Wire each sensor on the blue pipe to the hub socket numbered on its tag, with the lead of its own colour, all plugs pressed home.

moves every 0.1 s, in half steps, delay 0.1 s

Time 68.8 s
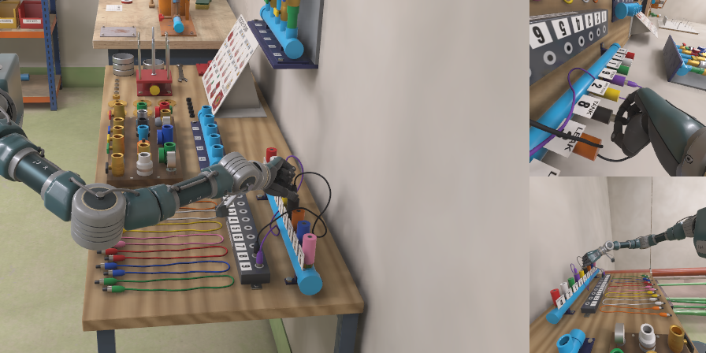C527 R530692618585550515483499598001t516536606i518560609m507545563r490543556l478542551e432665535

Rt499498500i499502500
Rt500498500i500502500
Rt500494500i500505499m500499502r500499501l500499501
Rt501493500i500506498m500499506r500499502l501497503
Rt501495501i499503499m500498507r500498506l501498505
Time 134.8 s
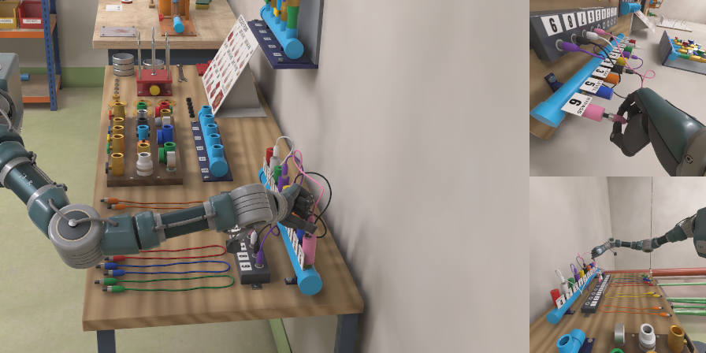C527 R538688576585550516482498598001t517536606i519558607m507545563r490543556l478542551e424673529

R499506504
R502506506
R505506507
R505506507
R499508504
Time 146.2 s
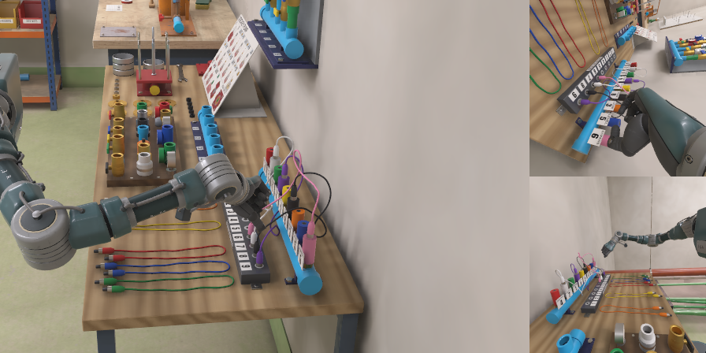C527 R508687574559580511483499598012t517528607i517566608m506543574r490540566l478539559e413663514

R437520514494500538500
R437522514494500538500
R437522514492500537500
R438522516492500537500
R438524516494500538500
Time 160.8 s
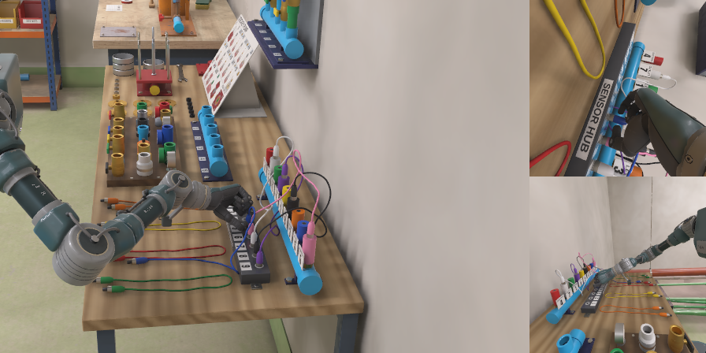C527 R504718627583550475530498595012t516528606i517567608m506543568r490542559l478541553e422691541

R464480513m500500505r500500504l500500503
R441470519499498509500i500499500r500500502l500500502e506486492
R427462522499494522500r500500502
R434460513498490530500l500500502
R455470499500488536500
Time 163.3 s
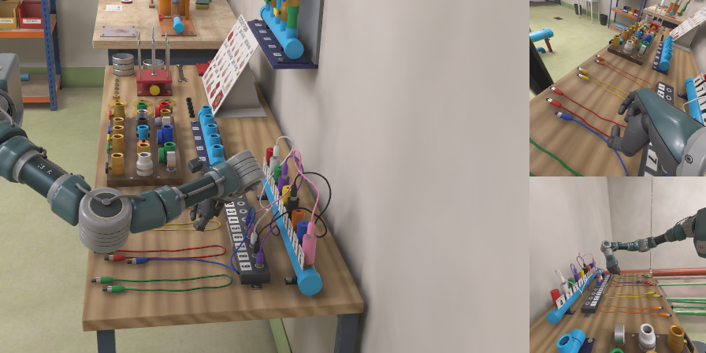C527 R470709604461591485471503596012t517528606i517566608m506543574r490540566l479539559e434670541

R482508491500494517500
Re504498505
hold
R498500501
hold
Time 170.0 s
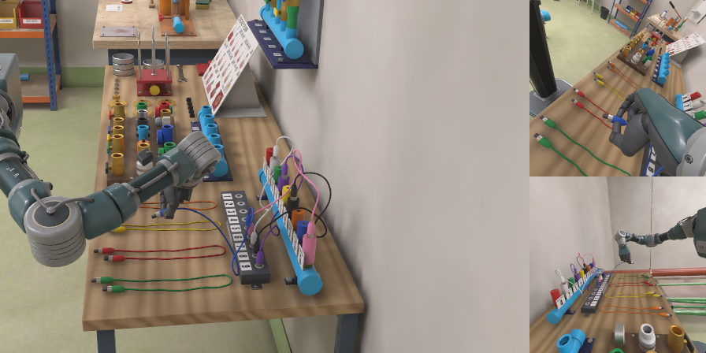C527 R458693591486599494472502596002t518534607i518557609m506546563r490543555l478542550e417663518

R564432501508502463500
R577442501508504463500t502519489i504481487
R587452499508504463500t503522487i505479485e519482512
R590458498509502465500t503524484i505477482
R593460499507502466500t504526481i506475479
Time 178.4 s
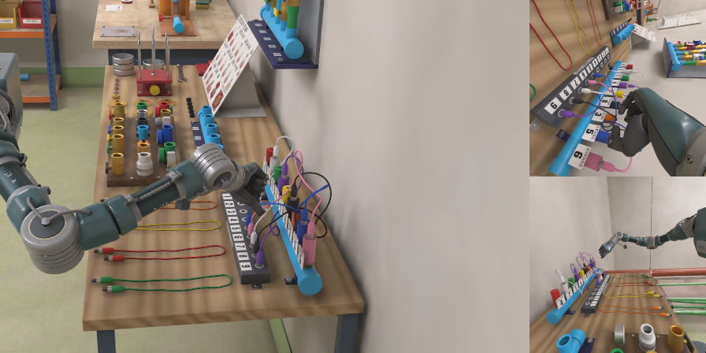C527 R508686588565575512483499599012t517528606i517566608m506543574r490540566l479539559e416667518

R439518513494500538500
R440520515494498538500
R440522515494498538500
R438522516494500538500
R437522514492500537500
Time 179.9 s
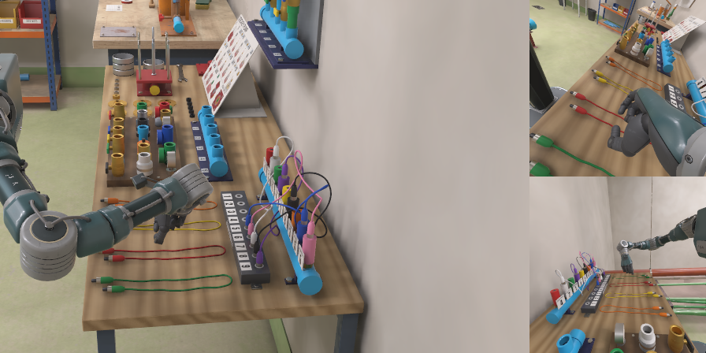C527 R448713595469595494483500599012t517528606i517566608m506543574r490540566l479539559e413671517

R437538507496500525500
R459524504497500516500
R480510503
hold
hold
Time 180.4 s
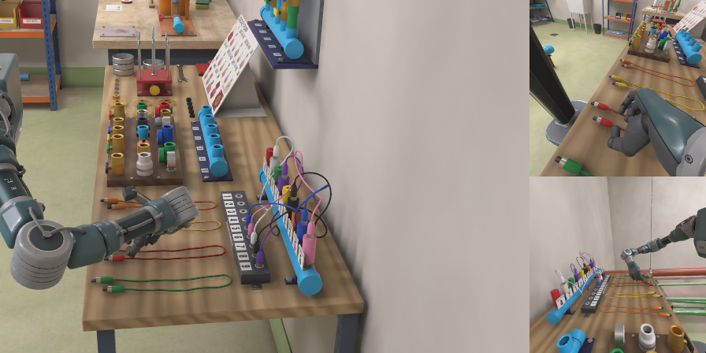C527 R433722596451587491483501599012t517528606i517566608m506543574r490540566l479539559e410675517

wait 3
R500498500
hold
R500500500
hold
hold
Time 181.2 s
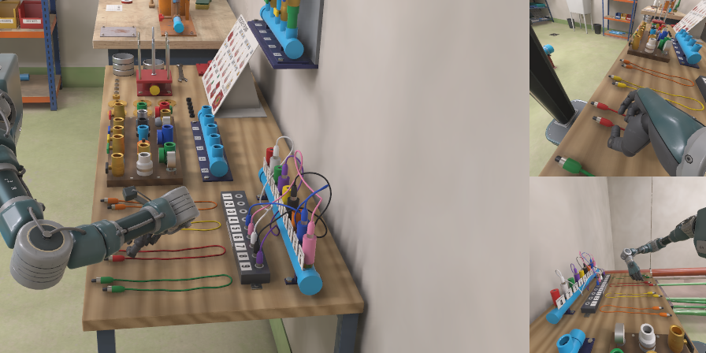C527 R434722596451587491483501599012t517528606i517566608m506543574r490540566l479539559e410675517

R485508501500502500500
R474516499500504500500
R469524496500506500500
R473526497
R480526497e488496491
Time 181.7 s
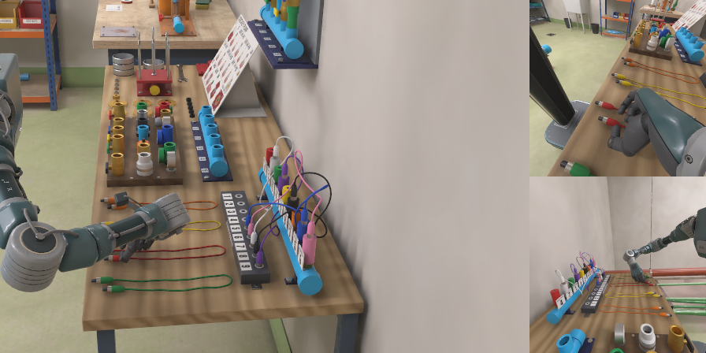C527 R429726595451587493486501599012t517528606i517566608m506543574r490540566l479539559e407675515

R485524499
R492514501
hold
Rm500500501
hold
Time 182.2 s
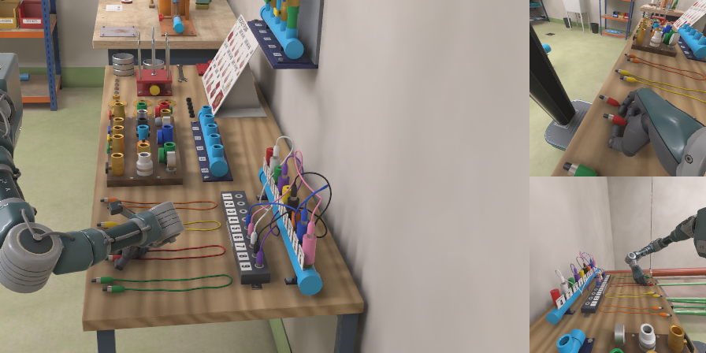C527 R427730595451587493486500599012t517528606i517566608m506543574r490540566l479539559e405675514

Rt500502500i500497500
Rt500504500i500495500
hold
Rt501503500i501495500
Ri501495500
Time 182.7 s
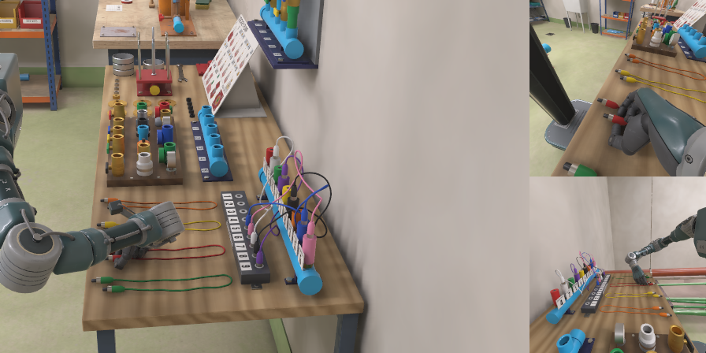C527 R427730595451587493486500599007t517531606i518562608m506543574r490540566l479539559e405675514

Rt500502500i500495500
Rt500503500i500497500
Rt500503499i501496498
Rt501513493i503487492m500500497r500500497l500500498
Rt503521488i505479486
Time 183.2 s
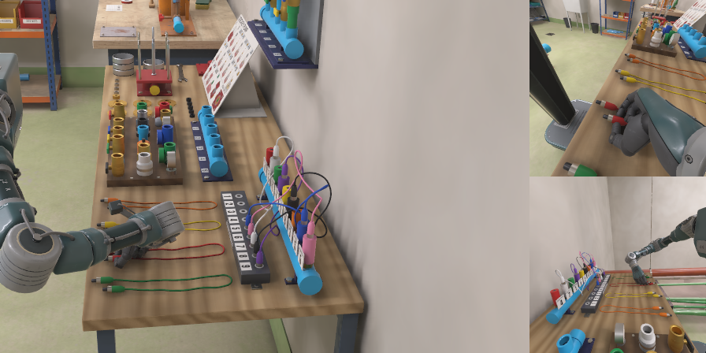C527 R427729595451587493486500599002t518533606i519558608m506543574r490540566l479539559e405675514

Rt503523485i504478484m500500497r500500497l501500497
Rm500500497r500500497
Rt502520488i504480487m500500497r500500497l501501498
Rt502515491i504484490m500500497r500500497l500500498
Rt501512493i503486492m500500497r500500497l500500498
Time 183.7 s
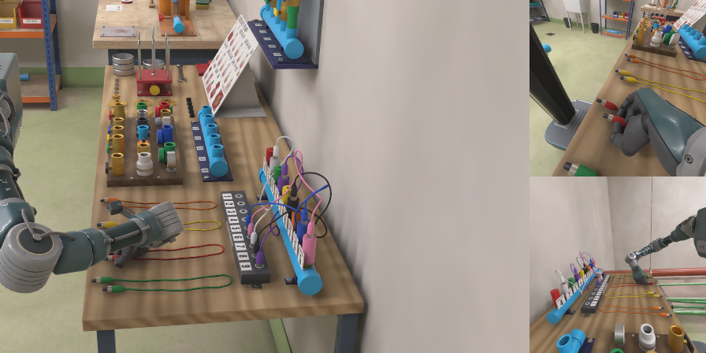C527 R427729595451587493486500599001t518535606i518558608m507543569r490540561l479540555e405675514

Rt501515492i503484490m500500497l500500498
Rt501512493i503486492m500500497r500501497l500501498
Rt501514493i503485491m500500497l500501498
Rt501516491i503483489l500501498
Rt502517490i504482488m500501498r500501499
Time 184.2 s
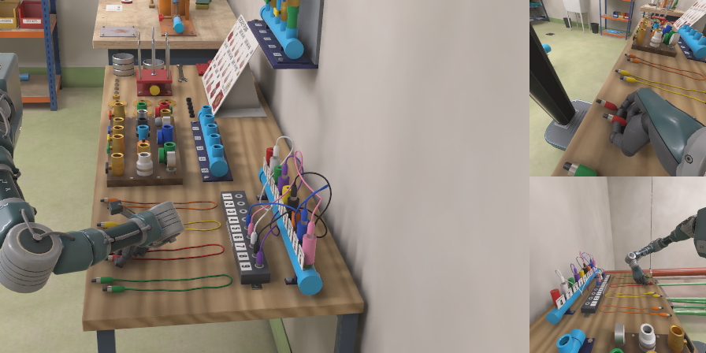C527 R427729595451587493486500599001t518534606i518558608m507543564r490541557l479541552e405675514

Rt502520488i504480486l500501499
Ri504479485m500501499r499501499
R498496501t503525484i506476482r499501499
R501476504501502497500t504528480i507473478
R507454508501502491500t503527481i506474479r500501499
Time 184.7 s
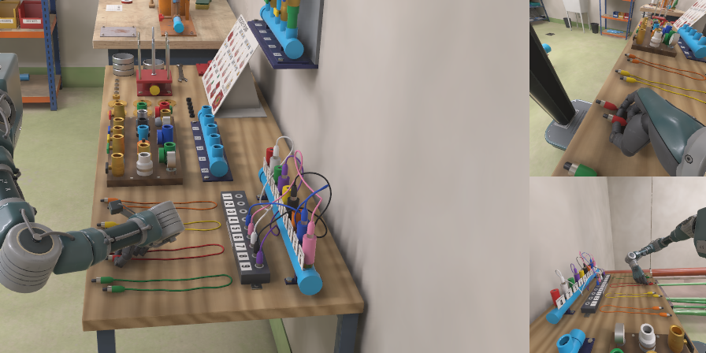C527 R427729595451587493486500599001t518535606i518558609m507545563r490542556l478542551e405675514

R521444516499504479500t503523485i506477483m500501499r500501499l500501499
R534446524497508467500t502519488i504480486m500501498r500501498
R539452527496508463500t502515491i504484490
R541456526495508462500t501514492i503484490r500501500
R542460528497508461500m500500501
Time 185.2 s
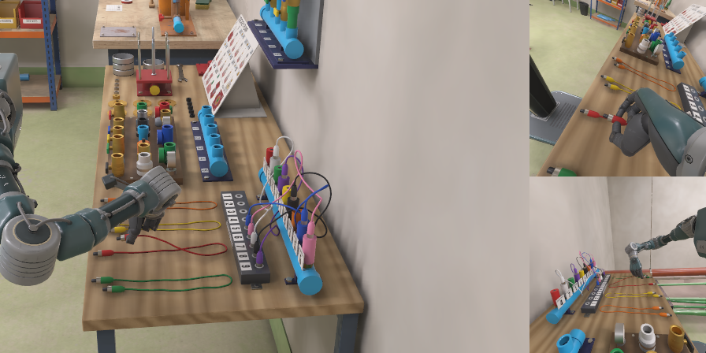C527 R436716599473596493492505600002t518535607i518558609m507546561r490543554l478543550e407670512

R542460530497510463500
R547464532497510463500
R555468536497508461500
R565474541495508462500
R573480544495508462500
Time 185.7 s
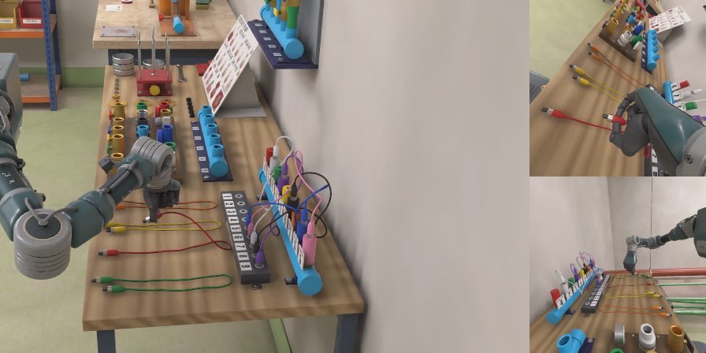C527 R451707608507599492503508600002t518534607i520558609m507546562r490544555l478543550e412669515

R578484547497508461500t502516491i502483489r500499501l501499501
R581484548497508461500t503519488i503481486e540510541
R583484549497508461500t503522486i504478484e539512545
R584486551497508461500t503524484i505476482e539512550
R581488550497508461500t504526481i506474479
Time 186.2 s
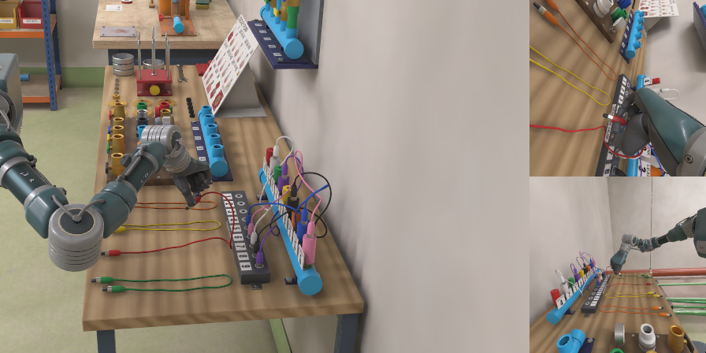C527 R474702620540591487514508599002t518535607i518557609m507546562r490543556l478542551e423672527

R583486549497508461500t504529478i507473476
R583488549497508461500
R582490547495510462500
R573498544494508460500t504528479i507472476
R558510539496508459500
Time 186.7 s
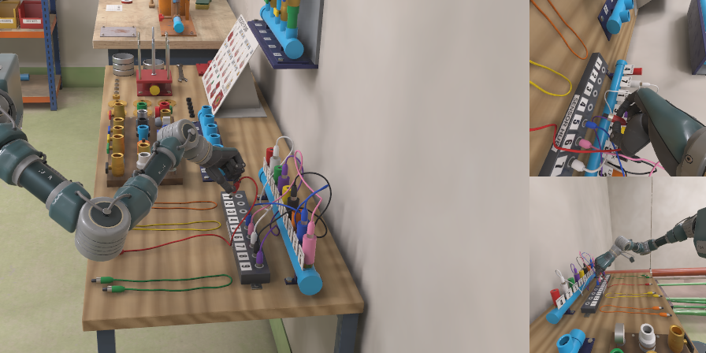C527 R495698632564574481523505597001t518535607i518558609m507546562r490543556l478542551e432676542

R531538523497508461500
R506564511496508465500
R494570502498504477500
R494558500499500490500
R496534499t503525482i506474480r500501499
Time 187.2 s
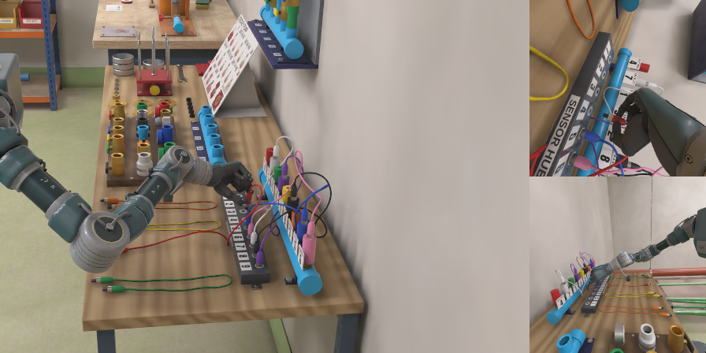C527 R504708637582551475530499595001t518535607i518558609m507546562r490543556l478542551e428689550

Rt503521486i505478484m500500499r500501498l500501499
Rt502517489i504481487m500500498
Rt502514492i503484490m500500499
Rm500500501
hold
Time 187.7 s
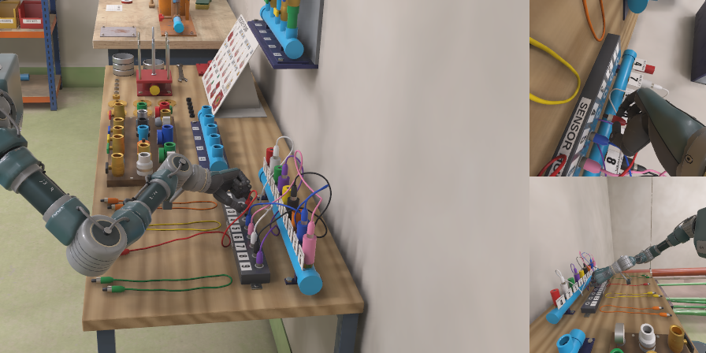C527 R503712637583550475530499595002t518535607i519558609m507546560r490544555l478543550e427691550

hold
Rr500500501l500499501
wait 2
R496506501
R494514502
R494514502
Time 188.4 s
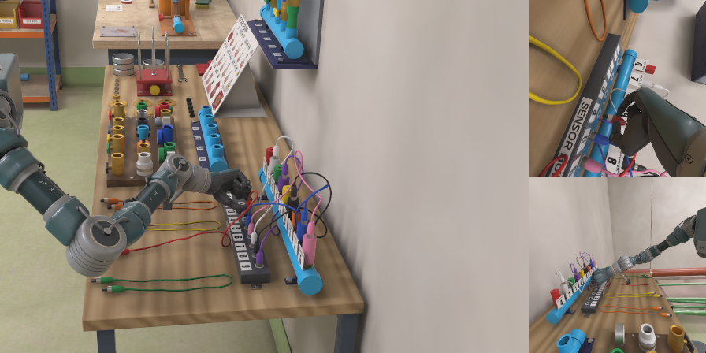C527 R503713637583550475530499595002t518534607i519557609m507546562r490544556l478542551e427691550

R496508501
R501504502
R503502501
R505502502
R505502502t502518489i503482487l501500500
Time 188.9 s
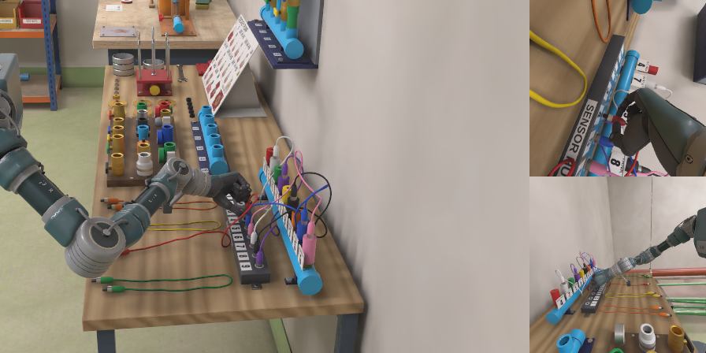C527 R503715637583550475530499595002t518534607i519557609m507546562r490544556l478542551e426692550

R501504502t502517490i503482488
R496504501i503483489
R494504502t503519489i504481487
Rt504522486i505479484
Rt504524484i506477482
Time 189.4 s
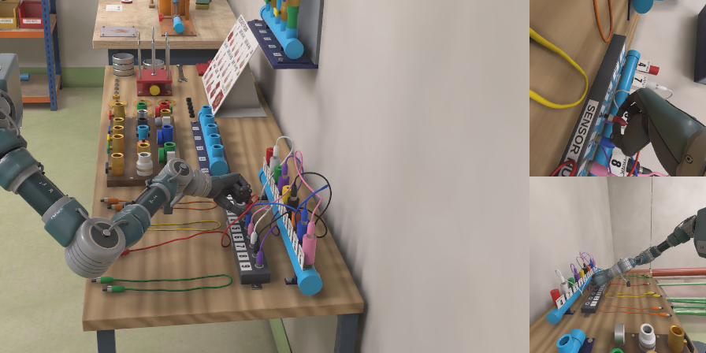C527 R504716637583550475530499595002t517534607i518557609m507546562r490544556l478542550e426692550

Rt505527481i507475479
Rt505529478i507473476
R492504501
R487508500
R489512500
R491516499
R493522498
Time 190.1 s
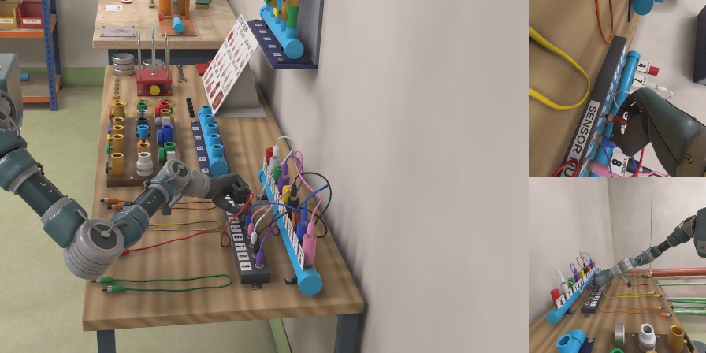C527 R503716637583550475530499596001t517535606i518558609m507546562r490544556l478542550e425693550

R492528496
R492536496t506527480
R492540494
R492532494
R489530493
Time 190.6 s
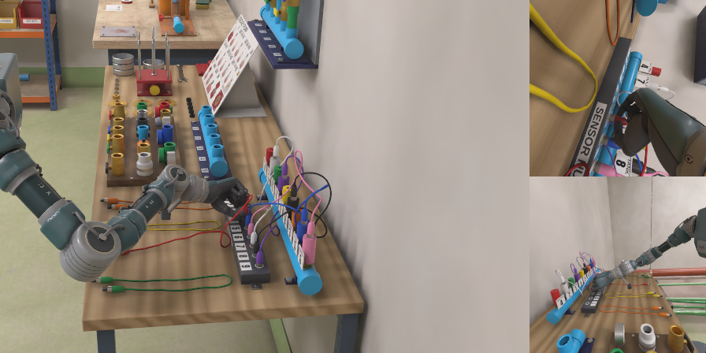C527 R502718637584549476529497596001t515537606i518560609m507546562r490544556l478542550e424694550

R491530493
R494526494
R497514499e504494499
R499500503e509490501
R499496504e507492502
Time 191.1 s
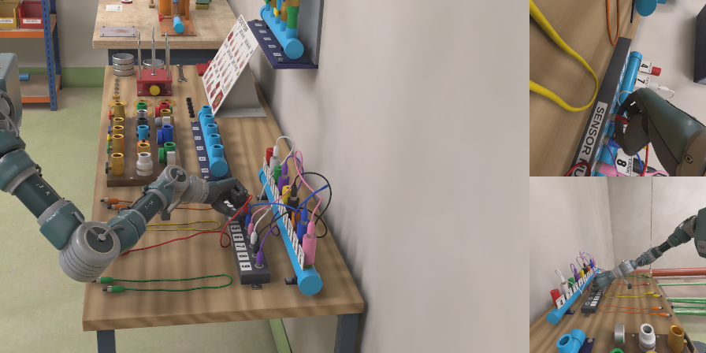C527 R502719637583550476530497596000t515538605i518561609m507546562r490544556l478542550e424694549

hold
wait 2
Rt502514491i503482490
Rt499500500i500499500
R496498501t499499500i499501500
R498498501500500500500t500499500i499502500
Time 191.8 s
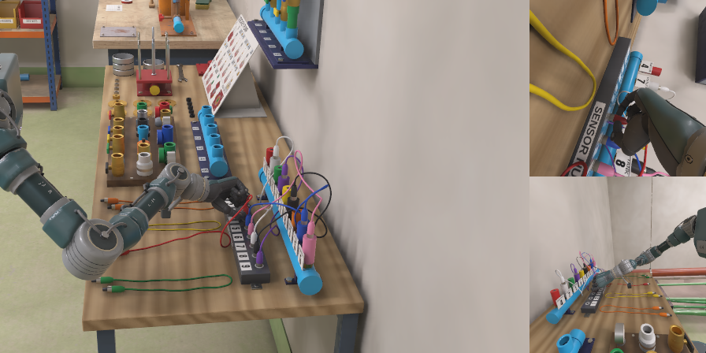C527 R502718637583550475530499595001t517537606i519560609m507546562r490544556l478542550e425693550

Rt500498499i499502499
Ri500503499
Rt500492501i499506499m500499504r500498503l500499503
Rt501493501i500504499m500499506r500499503
Rt501495501m500499506r500498506l501498506
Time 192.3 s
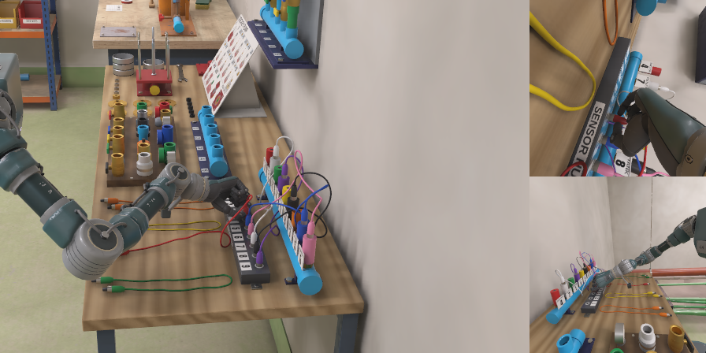C527 R502718637583550475530499595007t516533606i517565609m507545563r490543556l478541551e425693549

R487494505i500499500m500500506r500499503l500499503
R466484512i500499500m500500505r500499502
R445472517500498506500m500499505r500500502l500500502
R427460522502496518500
R425458516502494529500r500500502
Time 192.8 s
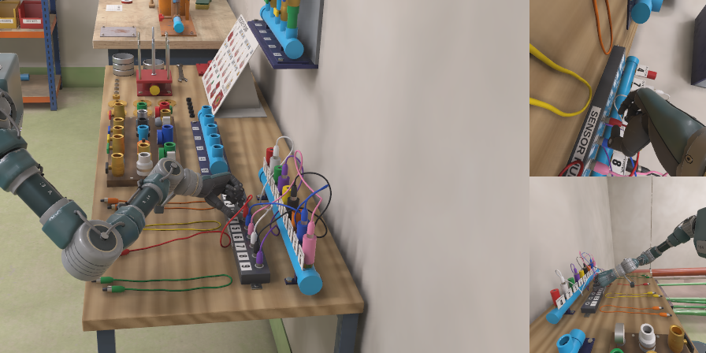C527 R496715639582552476529499596012t517528607i517566608m507544572r490541562l478540556e425693549

R437468501502492535500r500500502l500500502
R452476485503492537500
R461482473503492539500r500500502l501500501
R465484468503492539500r500499501
R468486464503492539500r500499501
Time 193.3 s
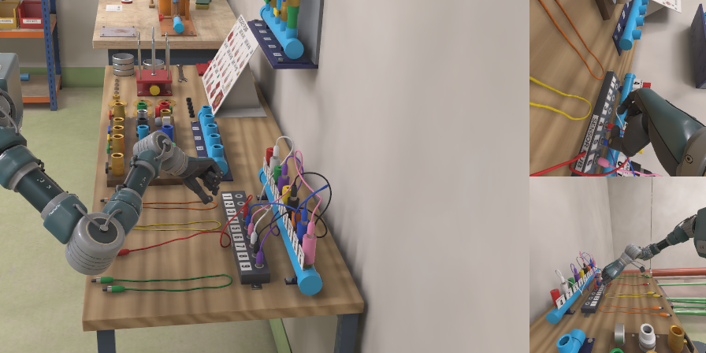C527 R481708638567572481522504597012t517528607i517566608m507543574r490541565l478540559e427686544

R470486464503492537500
R470486464503492537500l500499501
R470486464503492539500
R471488466503492539500
R469490466503492539500
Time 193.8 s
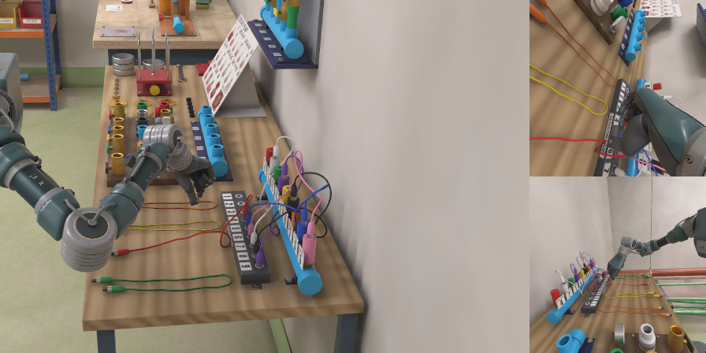C527 R472705627536592488511508599012t517528607i517566608m507543574r490540566l479539560e426678535

R467492465503492539500
R465494466503492537500
R461500467503492537500
R455504469503492537500
R450510471503492539500
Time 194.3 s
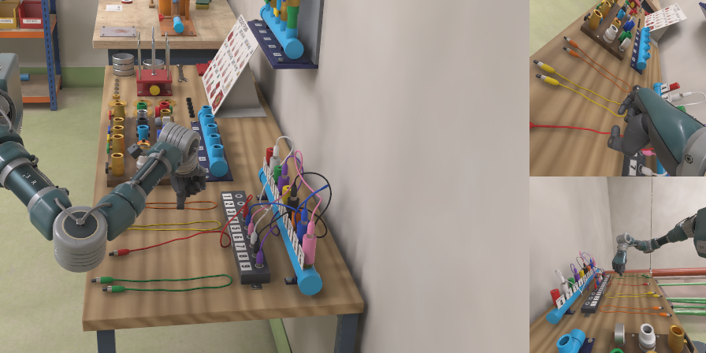C527 R462704618503600492501508600012t517528607i517566608m507543574r490540566l479539560e424675530

R446514472503492539500
R443516471503492537500e481502481
R441518472503492537500e481502481
R442520474503492537500
R447518476501492534500
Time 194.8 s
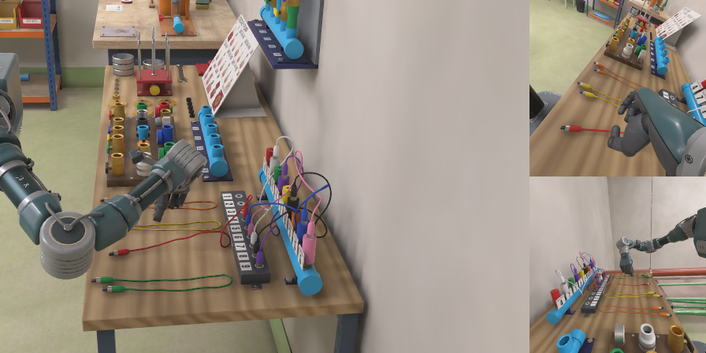C527 R447708610470595493491504600012t517528607i517566608m507543574r490540566l479539560e419676525

R457514481501494527500
R470510487500496519500
R483504495
hold
hold
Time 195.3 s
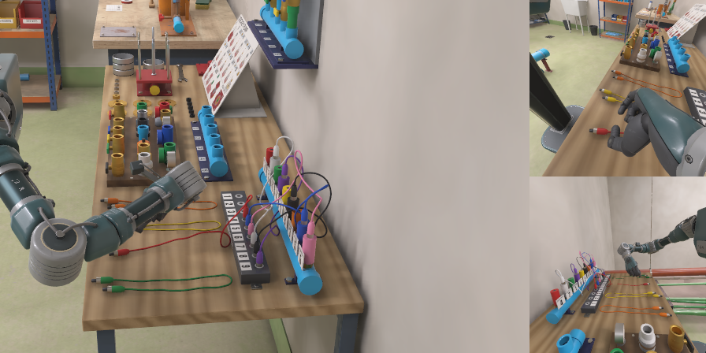C527 R437711605451587492486501599012t517528607i517566608m507543574r490540566l479539560e415678523

hold
R491518499500488500500
R483538495500476500500
R479548495500470500500
R479546495500472500500
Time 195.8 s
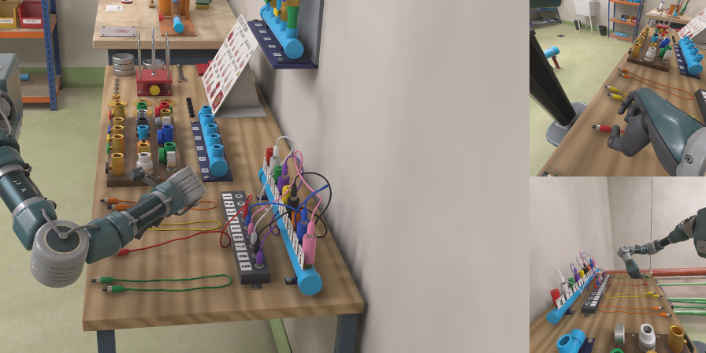C527 R435715604451587488477501597012t517528607i517566608m507543574r490540566l479539560e416679524

R476548493500480500500
R476546492500488500500
R476542493500494500500
R481536494
R489520498
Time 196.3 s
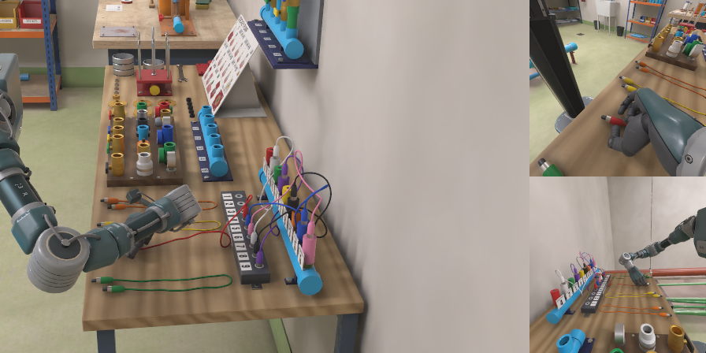C527 R430727602453586481462500593012t517528607i517566608m507543574r490540566l479539560e414684526

hold
hold
hold
Rt500504500i500496500
Rt500505500i500495500
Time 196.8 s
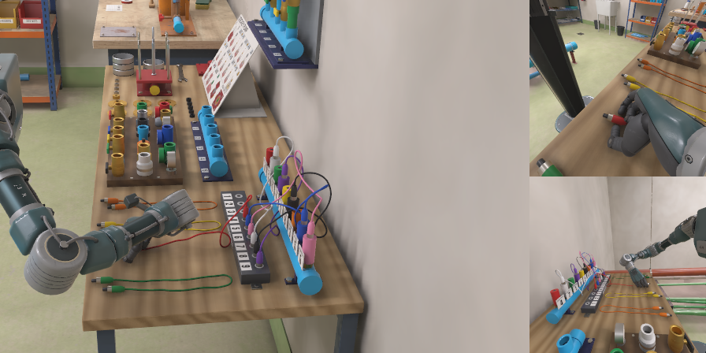C527 R429730601454586481462500592012t517528607i517566608m507543574r490540566l479539560e413685526

Ri500495500
Ri500495500
Ri501495500
Rt500502500i501495500
Rt501505497i501493496l500500499
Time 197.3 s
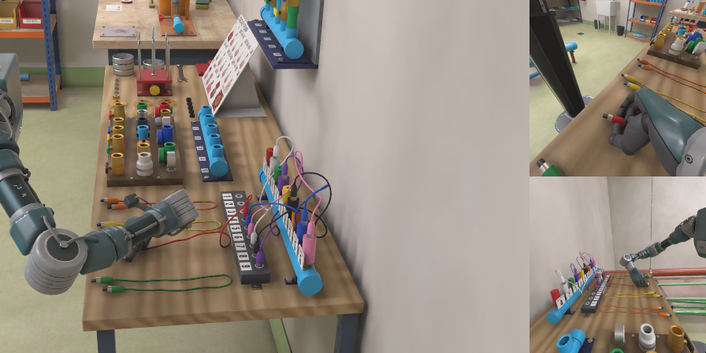C527 R429730601454586481462500592004t517532607i518559609m507543574r490540566l479539560e413685525

Rt502515492i503485491m500500497r500500497l500500498
R498500501t503523485i505478484l501500497
Rt503523485i505478484m500500497r500500497
Rm500500497r500500497l501501497
Rm500500497
Rt503523485m500500497r500500497l500500498
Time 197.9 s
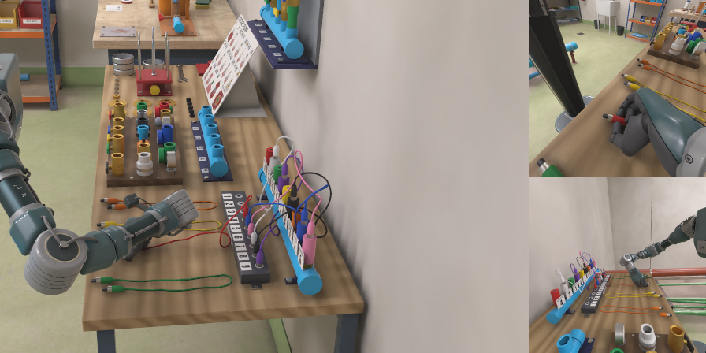C527 R429730601454586481462500592001t517534606i518558608m507543570r490540562l479539557e413685525

Rm500500497r500500497l500500498
hold
R499492503t504526482i506475480m500500497r499501497l500501498
R502470506501500497500t504527480i506474478l500501498
R508446512504500492500m500501498
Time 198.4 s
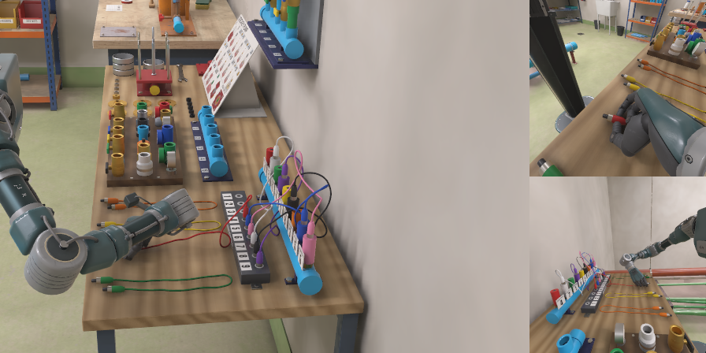C527 R429729601454587481462500592001t517535606i518558608m507543565r490541558l479540553e413684525

R521428524505502483500m500501498r500501499l500501499
R534420537506502475500r500502499l500501499
R541416545508504468500m500501499e532470512
R544416546510504467500e534468513
R544418546510504467500
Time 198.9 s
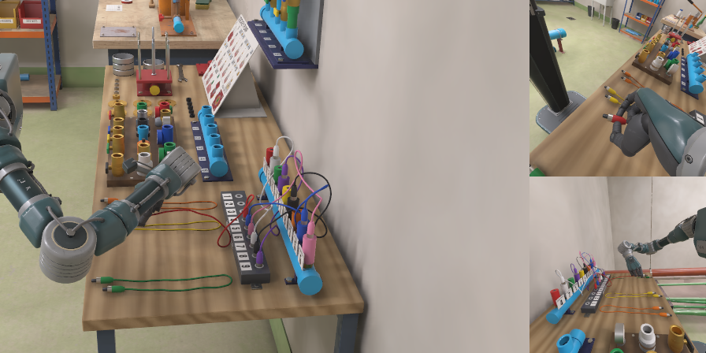C527 R438709610472595487464502593001t517535606i519558608m507545563r490542556l478541551e419679527

R544420548510504467500
R545420550510504467500
R548424551510504467500
R552436556508502469500
R557446560509502471500
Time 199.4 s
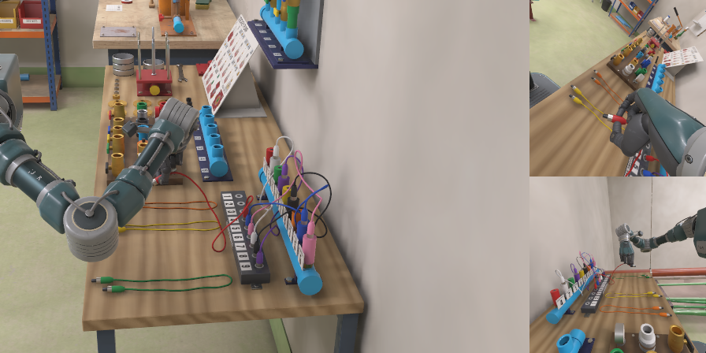C527 R452689623501600496468504595001t517535606i519558608m507545563r490543556l478541551e429672534

R563458565507504472500
R566464568507504472500
R566468568508502474500
R566468568508502474500
R568468567508504474500
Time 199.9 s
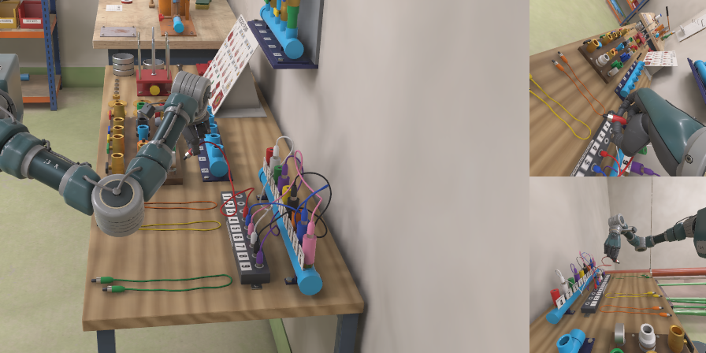C527 R470678641525597503472504596001t517535606i519558608m507545563r490543556l478541551e439667549

R569468569508504474500
R567470570508502474500
R567470570507502472500
R568470567507502472500
R568470567507504472500e513476555
